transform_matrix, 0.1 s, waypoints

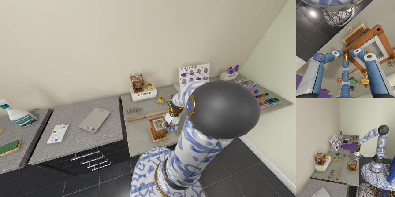R 305 -101 155, -1 3 -100, 93 36 0, 20, tips 0 -18 146, 15 9 147, -16 9 147. Base. Camera 19 129 760, 68 -19 -70, -27 -96 0
matrix: -0.356 0.934 -0.009 0.305 0.934 0.356 0.026 -0.101 0.028 0.001 -1.000 0.155; gripper: 0.020; thumb: 0.000 -0.018 0.146; index: 0.015 0.009 0.147; middle: -0.016 0.009 0.147
base: 0.000 0.000 0.000

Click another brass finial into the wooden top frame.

matrix: -0.355 0.935 -0.007 0.305 0.935 0.355 0.003 -0.101 0.006 -0.005 -1.000 0.173; thumb: 0.000 -0.018 0.147
